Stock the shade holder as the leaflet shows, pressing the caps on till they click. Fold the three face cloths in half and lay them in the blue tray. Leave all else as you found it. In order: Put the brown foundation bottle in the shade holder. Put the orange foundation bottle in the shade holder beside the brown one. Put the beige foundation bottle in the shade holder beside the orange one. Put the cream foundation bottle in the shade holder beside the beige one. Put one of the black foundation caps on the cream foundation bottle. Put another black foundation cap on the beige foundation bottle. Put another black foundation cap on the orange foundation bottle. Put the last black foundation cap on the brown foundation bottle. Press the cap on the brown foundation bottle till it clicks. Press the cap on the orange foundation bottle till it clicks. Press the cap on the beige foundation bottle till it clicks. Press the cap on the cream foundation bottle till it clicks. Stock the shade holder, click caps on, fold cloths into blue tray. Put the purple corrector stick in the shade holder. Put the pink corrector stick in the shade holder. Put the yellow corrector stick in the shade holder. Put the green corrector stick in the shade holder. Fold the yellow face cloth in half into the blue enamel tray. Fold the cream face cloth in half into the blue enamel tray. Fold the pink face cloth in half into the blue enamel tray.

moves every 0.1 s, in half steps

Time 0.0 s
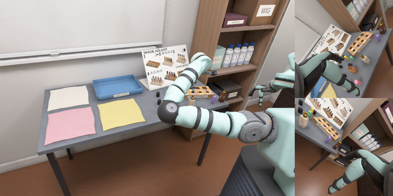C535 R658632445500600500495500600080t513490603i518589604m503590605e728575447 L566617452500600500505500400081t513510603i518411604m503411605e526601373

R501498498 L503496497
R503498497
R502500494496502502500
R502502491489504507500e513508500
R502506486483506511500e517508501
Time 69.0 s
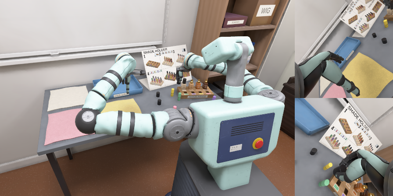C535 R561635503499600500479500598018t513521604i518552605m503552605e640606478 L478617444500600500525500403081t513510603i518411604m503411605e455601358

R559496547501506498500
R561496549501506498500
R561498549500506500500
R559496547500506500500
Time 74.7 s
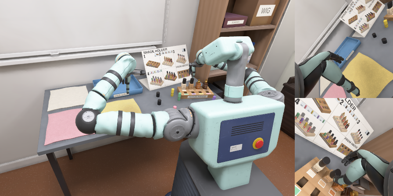C535 R585637526502600500488500599043t513511604i517567605m503568605e657610476 L478617443500600500525500403081t513510603i518411604m503411605e455601358

R445486459500494500500
R436500454500494500500
R432506450502494501500
R432508448500494503500
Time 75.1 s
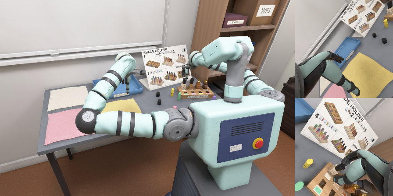C535 R571637516502600500483500599043t513511604i517567605m503568605e648609477 L478617444500600500525500403081t513510603i518411604m503411605e455601358

R432506448499494502500
R432506450499494502500
R430506449500492503500e440510497
R432508448500492500500e438512493
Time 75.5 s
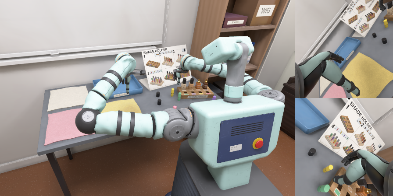C535 R555640505501600500478500598043t513511604i517567605m503568605e635609477 L478617443500600500525500403081t513510603i518411604m503411605e455601358

R433506449500494500500
R432506450500494503500
R430506449500492503500
R433508449500492503500
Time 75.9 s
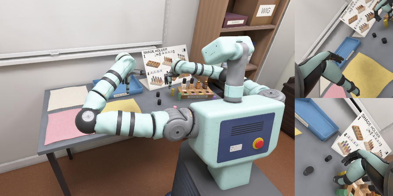C535 R539642493501600500473500596043t513511604i517567605m503568605e621609474 L478617443500600500525500403081t513510603i518411604m503411605e455601358

R436520452500494503500
R444532458500494503500
R462550471
R483562483
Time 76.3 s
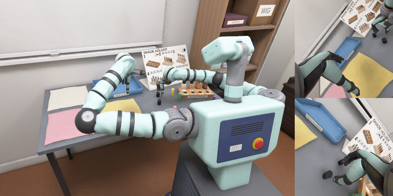C535 R528652486500600500470500595043t513511604i517567605m503568605e611613470 L478617443500600500525500403081t513510603i518411604m503411605e455601358

R496562492
R503554497
R504546498
R501538498500500500500
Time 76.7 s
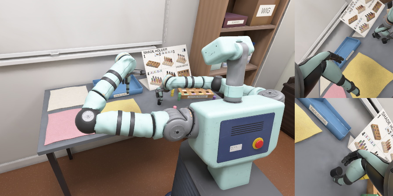C535 R528664485500600500470500595043t513511604i517567605m503568605e611621469 L478617443500600500525500403081t513510603i518411604m503411605e455601358

R501528498
R504518498
R504506498
hold
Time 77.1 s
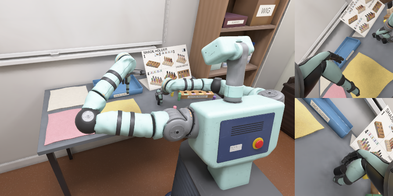C535 R528668485500600500470500595043t513511604i517567605m503568605e611624468 L478617443500600500525500403081t513510603i518411604m503411605e455601358

hold
Rt500505500i500495500m500495500
hold
Rt500505500i500495500m500495500
Rt500504500i500495500m500495500
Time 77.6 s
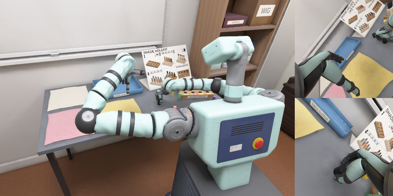C535 R528667485500600500470500595033t513516604i517562605m503562605e611624468 L478617443500600500525500403081t513510603i518411604m503411605e455601358

Rt500504500i500495500m500495500
Rt500504500i500495500m500495500
Rt499504500i500495500m500495500
Rt499504500i500495500m500495500
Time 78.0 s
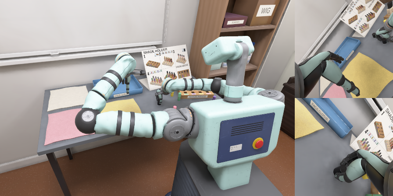C535 R528667485500600500470500595022t513520605i517556605m503556605e611624468 L478617443500600500525500403081t513510603i518411604m503411605e455601358

Rt500504500i500495500m500495500
Rt500499500i500494500m500499500
Rt500504499i500498499m500499499
R501498498t501509498i500497499m500497499
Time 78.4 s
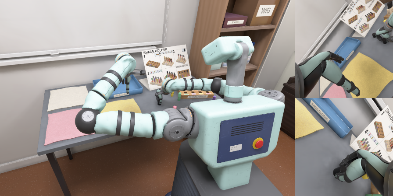C535 R528667485500600500470500595020t513520605i517553605m503554605e611624468 L478617443500600500525500403081t513510603i518411604m503411605e455601358

Rt501511498m500497499
Ri500496499
Ri500494498m501496498
hold
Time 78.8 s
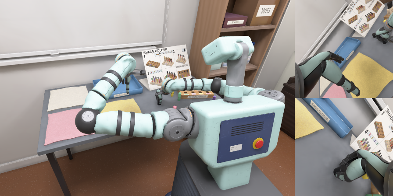C535 R528668485500600500470500595018t513522605i518553605m503554605e610624468 L478617443500600500525500403081t513510603i518411604m503411605e455601358

hold
hold
R503484497
R504472498
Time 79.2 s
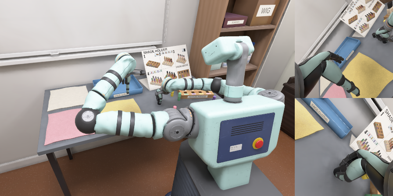C535 R528666485500600500470500595018t513522605i518552605m504554605e610623468 L478617443500600500525500403081t513510603i518411604m503411605e455601358

R503462500
R501454498
R501444498
R504436498
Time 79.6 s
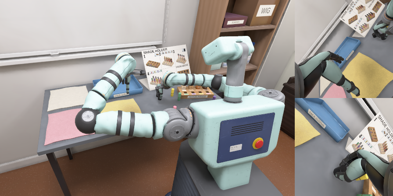C535 R528655485500600500470500595018t513522605i518552605m504554605e610618469 L478617443500600500525500403081t513510603i518411604m503411605e455601358

R504430498
R504424498
R513426506
R528432513
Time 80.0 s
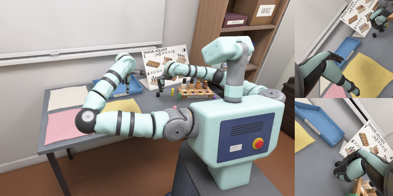C535 R530640487500600500470500595018t513522605i518552605m504554605e611610470 L478617443500600500525500403081t513510603i518411604m503411605e455601358

R546450523500502500500
R559470532500506500500
R567484535500506500500t501511497m500496499
R568492537500506500500t501512497i499494498
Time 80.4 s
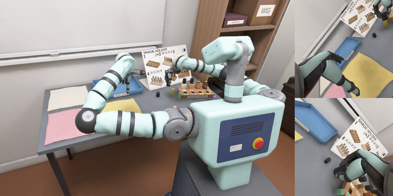C535 R542634494499600500473500596018t513522604i518552605m504554605e621606474 L478617444500600500525500403081t513510603i518411604m503411605e455601358

R568498537498506499500t501513496i499493498m500495499
R568498537500504497500
R568496537501504498500
R568496537500506500500t501512497m500494498
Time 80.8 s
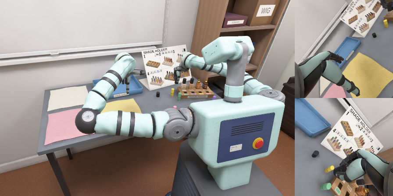C535 R555634502500600500476500597018t513523604i517553605m504555606e635607477 L478617443500600500525500403081t513510603i518411604m503411605e455601358

R568498537498506499500
R568498537500506500500
R568498537500506500500
R570496538
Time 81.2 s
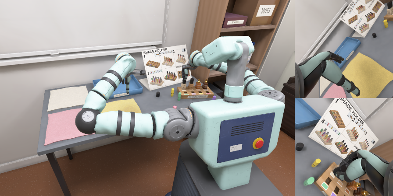C535 R570635511500600500481500598018t513523604i517553605m503554606e647609477 L478617443500600500525500403081t513510603i518411604m503411605e455601358

R568496537500504500500
R568498537500506500500
R567496538501506498500
R567498538501506498500
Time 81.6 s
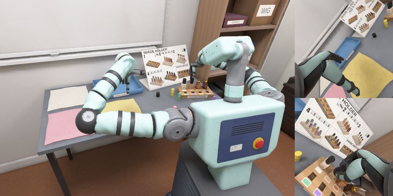C535 R587635521500600500485500599018t513523604i517553605m503554606e659610476 L478617443500600500525500403081t513510603i518411604m503411605e455601358

R565496534500506500500
R561498530500504500500t500511497i500494498
R552498528500504500500t500512497i500493498
R545502525501504498500t500510497i500494498m500495498
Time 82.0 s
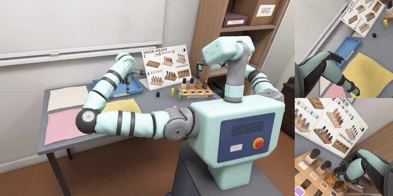C535 R598635527500600500488500599018t513523604i518553605m503554606e667610474 L478617443500600500525500403081t513510603i518411604m503411605e455601358

R534510516t500509498i500495499
R521518510500502500500
R510518503t500509498m501496498
R504516498
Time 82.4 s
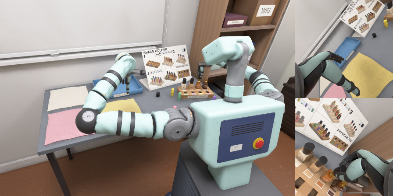C535 R603639530500600500489500599018t513522604i518552605m503554605e670612473 L478617444500600500525500403081t513510603i518411604m503411605e455601358

hold
R501500498
hold
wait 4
R500496497
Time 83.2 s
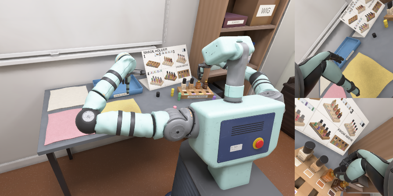C535 R603640530500600500489500599018t513522604i518552605m504554605e670613472 L478617444500600500525500403081t513510603i518411604m503411605e455601358

hold
hold
hold
R501500498502500501500
R501504498502500504500
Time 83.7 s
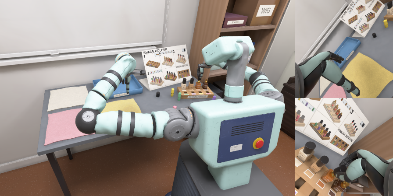C535 R602640530500600500489500599018t513522604i518552605m504554605e670613472 L478617443500600500525500403081t513510603i518411604m503411605e455601358

R503506497
R503506497
R501506498
R500506497
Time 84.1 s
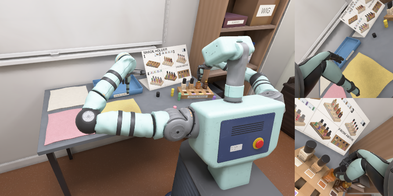C535 R602642530499600500489499599018t513522604i518552605m504554605e671615472 L478617444500600500525500403081t513510603i518411604m503411605e455601358

R501504498
R501504498
R503506497
R503504497
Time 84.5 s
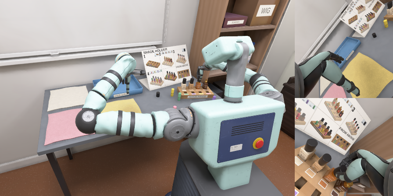C535 R602644530499600501489499599018t513522604i518552605m504554605e671616472 L478617444500600500525500403081t513510603i518411604m503411605e455601358

R501504498
R501504498
R501504498
R501506498
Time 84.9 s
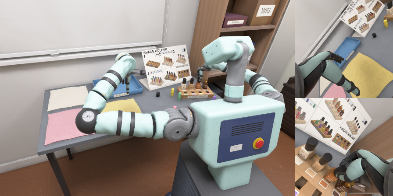C535 R602646530499600500489499599018t513522604i518552605m504554605e671616472 L478617444500600500525500403081t513510603i518411604m503411605e455601358

R501506498
R501504498t502509498i499495498m500496499
hold
hold
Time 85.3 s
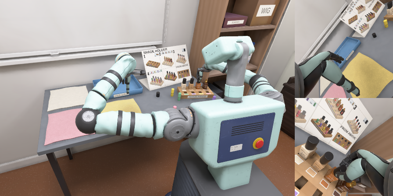C535 R602647530499600501489499599018t514522604i517552605m504554605e671617472 L478617444500600500525500403081t513510603i518411604m503411605e455601358

hold
Rt500505499i500498499m500498499
Rt499500500i501500500m500501500
Rt500499500i500501500
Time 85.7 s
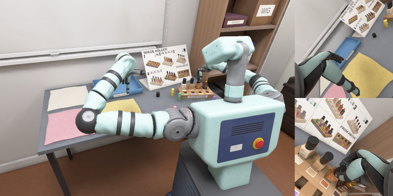C535 R602647530499600501489499599020t513521605i518553605m503555605e671617472 L478617443500600500525500403081t513510603i518411604m503411605e455601358

Rt500498500i500501500m500502500
Rt500498500i499502500m500502500
Rt500498500i500503500m500503500
Rt500493500i500510500m500509500
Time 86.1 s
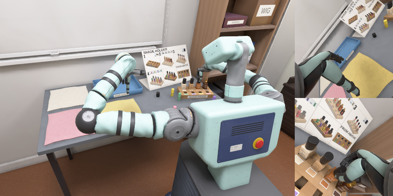C535 R602647530499600501489499599024t513519605i517555605m503557606e671617472 L478617444500600500525500403081t513510603i518411604m503411605e455601358

Rt500491500i500512500m500511500
Rt500493500
hold
hold
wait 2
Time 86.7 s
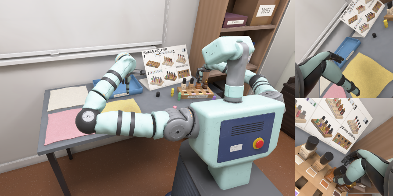C535 R602647530499600501489499599044t513511605i517567605m503568606e671617472 L478617444500600500525500403081t513510603i518411604m503411605e455601358

hold
R503484497
R501470496
R500458497
